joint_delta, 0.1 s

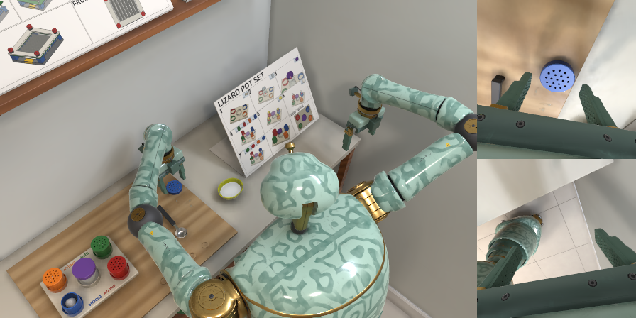R joints 40 130 -26 124 152 -94 39, 305 -458 185, -1 1 -100, 0 -100 -1, 110. L joints 93 8 -75 51 129 -128 101, 600 81 42, -17 -3 -99, 22 -98 0, 73. Torso joints 259. Base. Camera -231 405 1199, 52 -37 -77, -58 -81 0

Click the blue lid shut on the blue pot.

L484498502497475519484500
